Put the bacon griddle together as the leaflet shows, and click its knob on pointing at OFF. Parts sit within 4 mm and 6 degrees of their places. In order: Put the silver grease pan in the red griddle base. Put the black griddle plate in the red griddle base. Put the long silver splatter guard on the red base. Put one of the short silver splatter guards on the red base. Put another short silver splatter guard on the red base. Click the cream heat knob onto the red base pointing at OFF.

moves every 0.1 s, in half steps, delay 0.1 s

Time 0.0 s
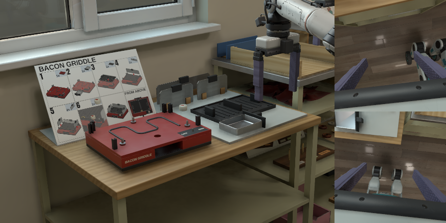C519 R641597695500600500583500556128e714546690 L577616607500600500583500556128e601561537

hold
R500496500 L500496500
R500486500e500486500 L500486500e500486500
R500472500e500470500 L500472500e500470500
R500460500e500460500 L500460500e500460500
R500450500e497458499 L500452500e501456502
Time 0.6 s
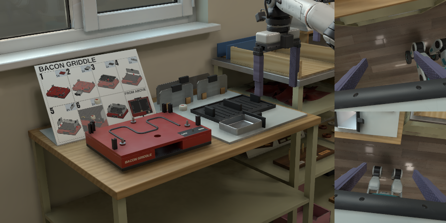C519 R641592695500600500583500556128e714543690 L577611607500600500583500556128e601558537

R500448500e496458497 L500448500e501454502
R500456500e499458498 L500454500e501458502
R500462500e500460500 L500460500e500460500
R500462500e500460500 L500462500e500460500
R500460500e500460500 L500462500e500460500
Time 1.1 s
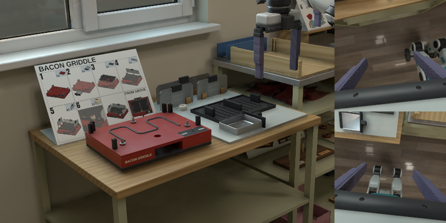C519 R641580695500600500583500556128e714532690 L577598607500600500583500556128e601546537

R500462500e501460502 L500462500e500462500
R500462500e501460502 L500462500e500462500
R500460500e500460500 L500460500e500460500
R500458500e500460500 L500460500e500460500
R500464500e501460502 L500462500e499462498
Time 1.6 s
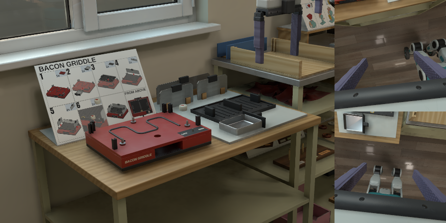C519 R641567695500600500583500556128e714518690 L577586607500600500583500556128e601533537

R500474500e503460505 L500472500e496466497
R500488500e502476504 Le499480498
L500498500
hold
hold
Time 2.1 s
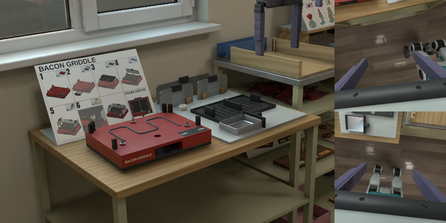C519 R641564695500600500583500556128e714513691 L577583607500600500583500556128e601528537

hold
R500498500
B505500495
B516500482
B530499467
L497502508 B543498454
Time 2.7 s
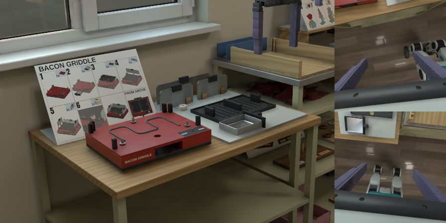C519 R642563698500600501584500554128e715513692 L575582612500600501584500554128e598528542

B553497443
R502502504 L500500504 B558497437
B559497435
B557497438
R502498499 B551497444
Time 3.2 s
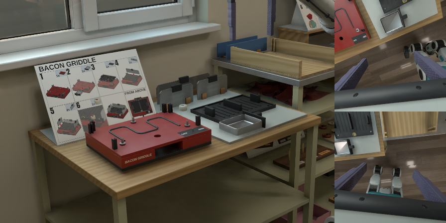C519 R650564736500600500594500535128e720513714 L566583666500600500594500535128e573528592

B542498454
B530499467
B515499483
R497498495 L499498494
hold
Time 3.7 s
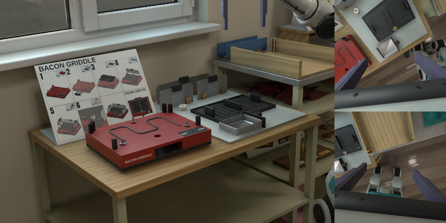C519 R661564761500600499598500520128e726513728 L567583705500600499598500520128e563528630

R498498496
hold
hold
hold
L499500498
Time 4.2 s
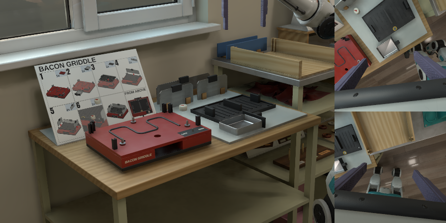C519 R660564760500600500598500520128e726513727 L567582703500600500598500520128e563528629

hold
L500500500
hold
L500506500500496500460
L500518500500488500460
L503534501500476500460
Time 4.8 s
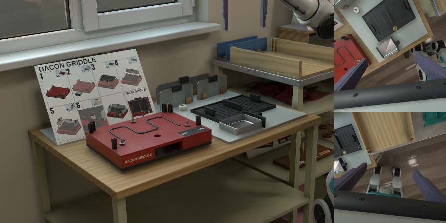C519 R660564760500600500598500520128e726513727 L567584703500600500597500523128e563528629

L504552500500462500500
L506564499500454500500
L506566499502450499460
L508564498502448499460
L508560498502448499477e508488503
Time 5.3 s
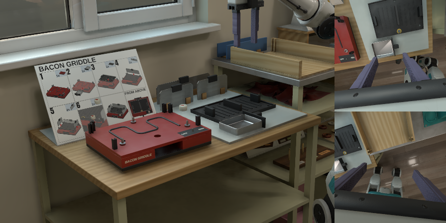C519 R660564760500600500598500520128e726513727 L569599703500600500581500559058e563528628

L509558500501448497500e507486506
L509554500501448497500e505490506
L511550499503448496500e505492506
L512548501504450494500e503492507
L512544501503452492500
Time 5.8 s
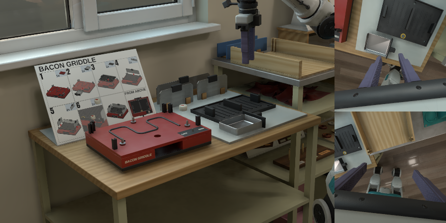C519 R660564760500600500598500520128e726513727 L571615703503600502542497590046e564526630

L513542500503452492500
L514538502505452491500
L514536502504454489500
L516534501504456485500
L516532501505456482500
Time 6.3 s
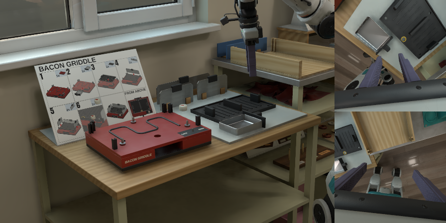C519 R660564760500600500598500520128e726513727 L575626703510599507498493600046e564525631

L514530502505458482500
L516532501504462480500
L519534502505466478500
L517534503506468475500
L515540504506472475500
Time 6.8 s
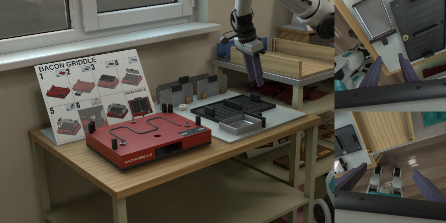C519 R660564760500600500598500520128e726513728 L580635704525595518460493591046e562528629

L515548504506476475500
L514558502505480478500
L510570502505486482500
L505568502504492489500
L503552501502496495500
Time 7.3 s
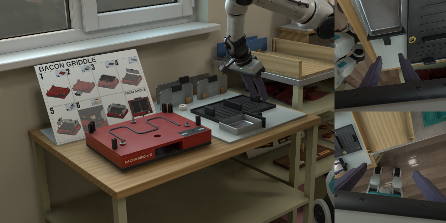C519 R660564760500600500598500520128e726513728 L583651704540587528443500582046e556540629

L502530499
L499512498
hold
hold
hold
L500512500500498500500
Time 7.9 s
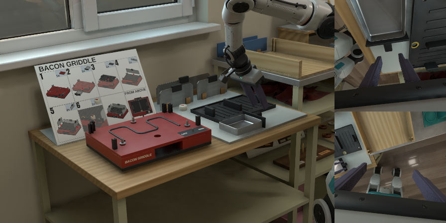C519 R660564760500600500598500520128e726513727 L583657704541587529442500581046e553545631

L499526498
L499542498500496500500
L498550496
L497542499500498500500
L498528501
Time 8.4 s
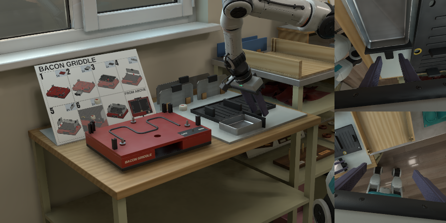C519 R660564760500600500598500520128e726513727 L583666704540586530440500580046e550552634

L499514498
hold
L500500500
hold
L500500500500498500460
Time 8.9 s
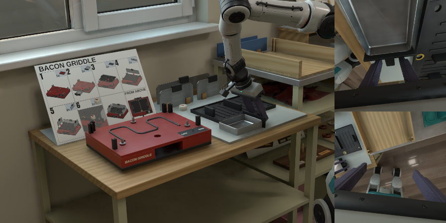C519 R660564760500600500598500520128e726513727 L583669704540587530440500580046e550554634

L500500500500498500460
L500500500500500500460
L500500500500502500467
hold
hold
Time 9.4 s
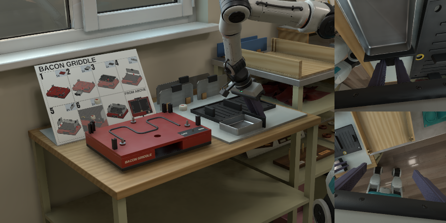C519 R660564760500600500598500520128e726513728 L583669704540587530439500580021e550554634

hold
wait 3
L500490500
L501478497
L502472486500502500500
L504472467498506501500
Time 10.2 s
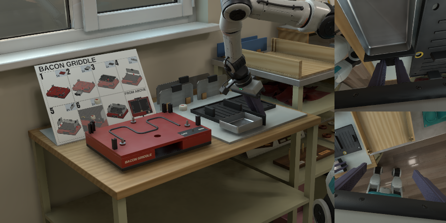C519 R660564760500600500598500520128e726513727 L583666703540586530440500580021e550552634

L508478432500514500500
L510482400500522500500
L509484385500528500500
L504488383497530499500
L499492381497530499500
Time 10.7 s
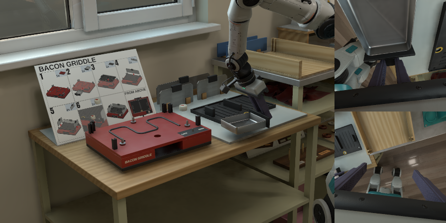C519 R660564760500600500598500520128e726513728 L585660680544587523455499589021e558541624

L494492381498532501500
L490494381498534501500
L484496382498536501500
L475496381497538499500
L468496382498540501500
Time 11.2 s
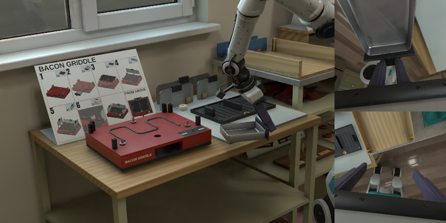C519 R660564760500600500598500520128e726513728 L582659647549587508484499599021e567534613

L461496386498542501500
L456498388498542501500
L444500392498544501500
L435502396498546501500
L424502405498548501500
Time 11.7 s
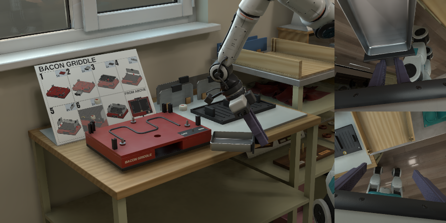C519 R660564760500600500598500520128e726513728 L570658617549586489524499597021e571534608

L415504414499550503500
L405506426499550503500
L397508436499550503500
L388510451499548503500
L384512466499544503500
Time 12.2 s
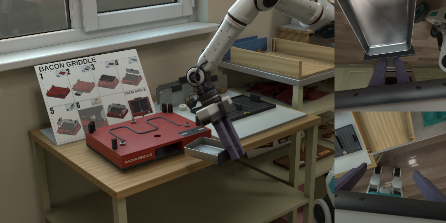C519 R660564760500600500598500520128e726513727 L545660596539586468564499577021e566541610

L393518484499538503500
L407522495499532503500
L438518501499522503500
L470512503
L490508502
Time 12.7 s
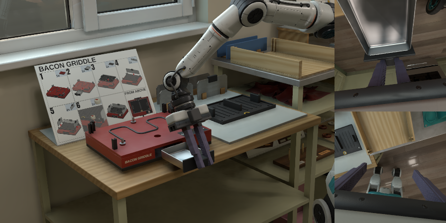C519 R660564760500600500598500520128e726513727 L523664592529586458583499556021e557553616

L497502504501502502500
hold
hold
L494504507501498502500
L488506517
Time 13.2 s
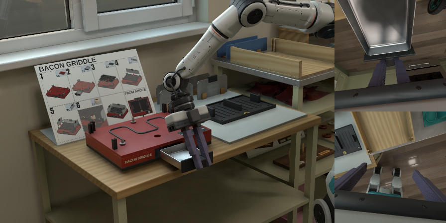C519 R660564760500600500598500520128e726513727 L522665593528586458584500555021e557553617

L485506520
L485504520
L489502519
L490500516
hold
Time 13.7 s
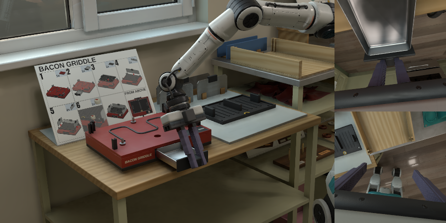C519 R660564760500600500598500520128e726513727 L519666598528587458583500555021e555556619

hold
hold
L491498513
L481500529
L470500543
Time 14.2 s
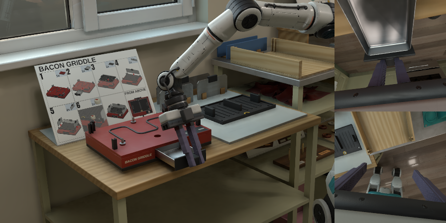C519 R660564760500600500598500520128e726513727 L516666601528587458583500556021e553558621

L463500553
L460500556
L460500556
L462500556
L465500552
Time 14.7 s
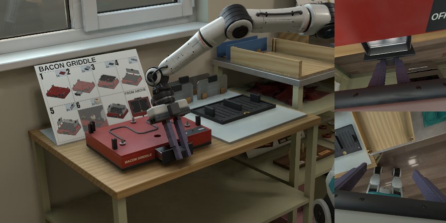C519 R660564760500600500598500520128e726513727 L507666615528587458583500555021e550565629

L472500540
L480502527
L486500518
L492500511
hold
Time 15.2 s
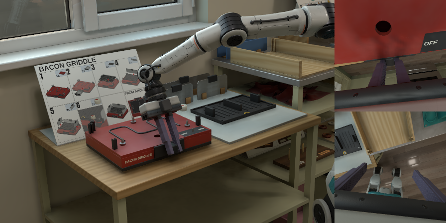C519 R660564760500600500598500520128e726513727 L501666624528586458583500556021e547572637

L496500502
hold
hold
L496500502501500502517
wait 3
L500500500500500500500
hold
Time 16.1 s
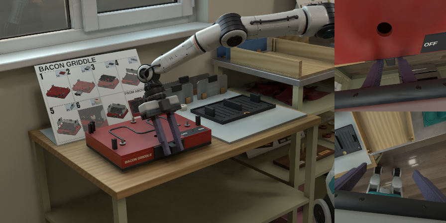C519 R660564760500600500598500520128e726513727 L501666624527587458583500556038e547572638

hold
hold
L500484500
L500466500
L501452502
L504444509
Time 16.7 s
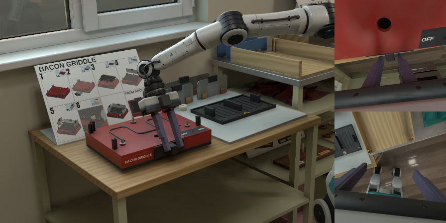C519 R660564760500600500598500520128e726513727 L501661624527587458583500555038e548570635

L517438532506500504500
L530438559511498508500
L541448578513498509500
L548462592516500510500
L551474598518498509500
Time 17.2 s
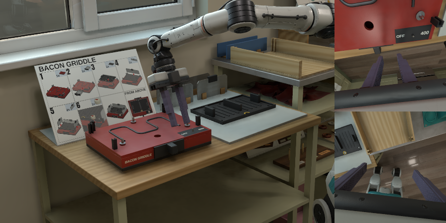C519 R660564760500600500598500520128e726513728 L508646638521592466583502556038e552559623

L552480599518498509500
L553486603519498511500e509498482
L553490603519498511500e504508489
L553492603520498510500
L552494606520498510500
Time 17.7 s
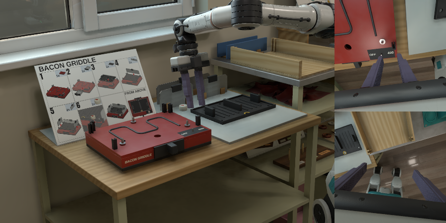C519 R660564760500600500598500520128e726513727 L522641666510598481582502557038e556557617

L553498603519500511500
L553500603519500511500
L553502603520498510500
L553504603520498510500
L552506604519500511500
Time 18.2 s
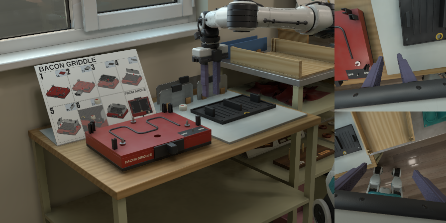C519 R660564760500600500598500520128e726513727 L537640694499600499581502558038e553559621

L552508604519500511500
L553512601519500511500
L552516599519500511500
L550522600519498511500
L549528599519498511500
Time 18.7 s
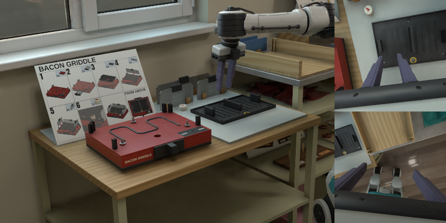C519 R660564760500600500598500520128e726513727 L552643722487598516581501559038e548567636

L547538589518500509500
L539546572515500508500
L523542544510500506500
L509530518
L500516504
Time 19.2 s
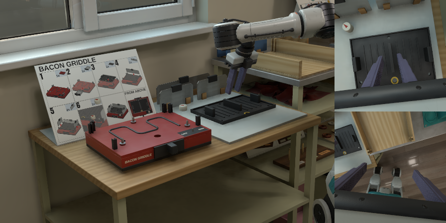C519 R660564760500600500598500520128e726513727 L561654741480594527581500559038e546579654

hold
L500500500
hold
L500502500
L500512500
L501526497
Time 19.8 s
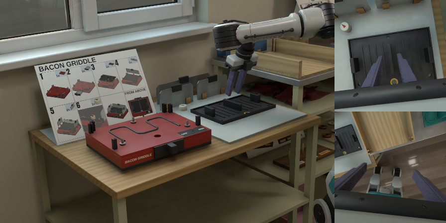C519 R660564760500600500598500520128e726513727 L561655741480594528581500559038e546580654

L501542497
L499550498
L500542500e502508508
L500530500e501504506
L500514500e500498504
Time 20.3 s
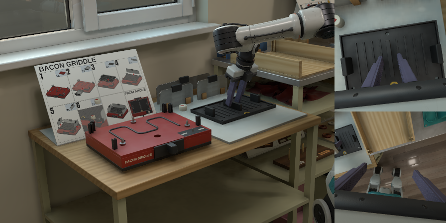C519 R660564760500600500598500520128e726513727 L562666741480594527581500559038e547583656

Le499498498
hold
hold
L498500501500500500462
hold
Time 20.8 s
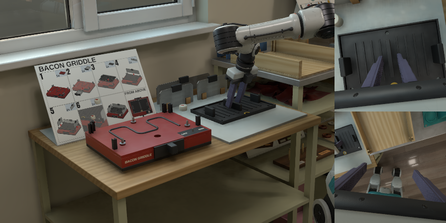C519 R660564760500600500598500520128e726513727 L561668741480594528581500559038e547583656

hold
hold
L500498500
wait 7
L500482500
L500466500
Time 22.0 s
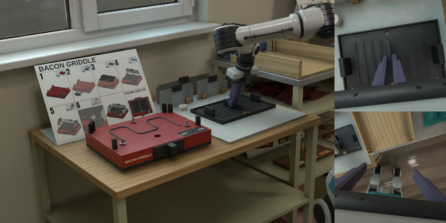C519 R660564760500600500598500520128e726513727 L561668741480594527581500559012e547582656

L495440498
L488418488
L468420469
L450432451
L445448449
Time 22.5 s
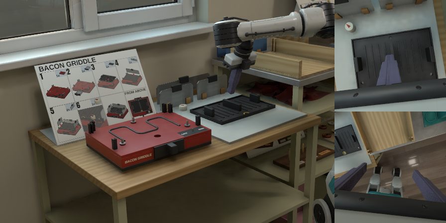C519 R661564760500600500598500520128e726513727 L558651738479594528581500559000e546576649

L468474471
hold
hold
L512504512500500500538
L526510523
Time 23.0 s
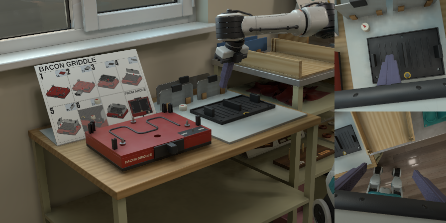C519 R660564760500600500598500520128e726513728 L550645731480594528581500559000e547570640

L542526538
L549542548
L536546534
L518538514
L504520505
